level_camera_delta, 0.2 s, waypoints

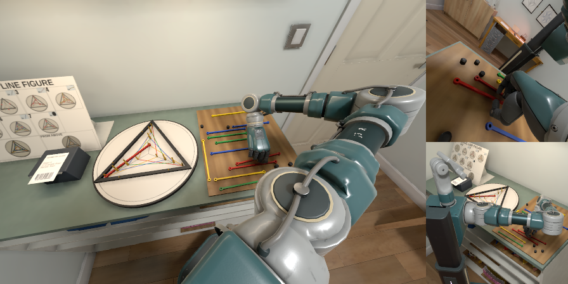R 186 502 317, 3 99 -15, 15 -15 -98, 6, tips 17 32 107, 18 62 108, 7 43 74, -10 40 66, -21 39 59. Base. Head -45 51. Camera 521, 0 78 63, 100 0 0

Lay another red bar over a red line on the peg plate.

R500511500500498500501t500499500i500500500m500500500l499500500 B500500500 E501500
